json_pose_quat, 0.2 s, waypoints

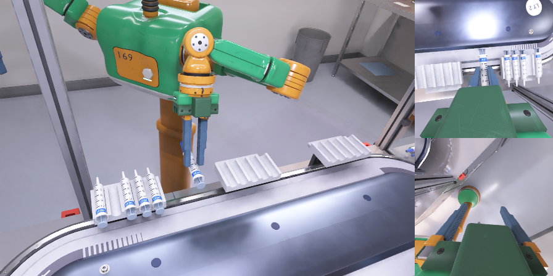R 346 -252 405, 0 0 -100, 0 -100 0, 80. L 319 267 323, 34 18 -92, 69 -71 11, 17. Camera 709 439 744, -72 -27 -65, -41 91 8
{"right": {"position": [0.346, -0.252, 0.405], "rotation": [0.001, -1.000, 0.000, 0.002], "gripper": 0.080}, "left": {"position": [0.319, 0.267, 0.323], "rotation": [0.020, -0.905, -0.378, -0.197], "gripper": 0.017}}

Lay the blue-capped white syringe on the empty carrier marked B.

{"right": {"position": [0.347, -0.252, 0.405], "rotation": [0.000, -1.000, 0.000, 0.000]}, "left": {"position": [0.282, 0.308, 0.322], "rotation": [0.016, -0.902, -0.382, -0.199], "gripper": 0.014}}
